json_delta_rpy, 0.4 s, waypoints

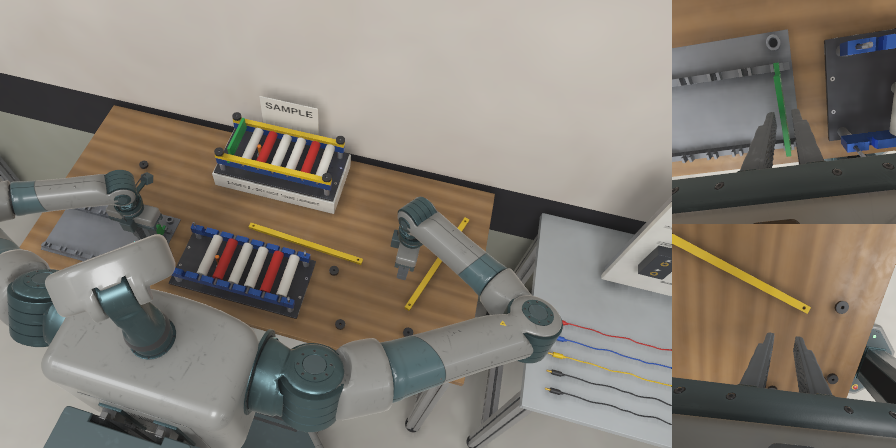R 534 -335 937, 0 0 -100, -100 0 0, 30. L 450 371 870, -1 0 -100, 1 -100 0, 24. Base. Camera -144 -332 2235, 50 13 -86, 28 -96 1

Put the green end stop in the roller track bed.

{"right": {"position": {"x": -0.1, "y": 0.0, "z": 0.0}}, "left": {"position": {"x": -0.4, "y": 0.2, "z": -9.9}, "rotation": {"roll": 0.0, "pitch": -0.1, "yaw": 0.0}}}
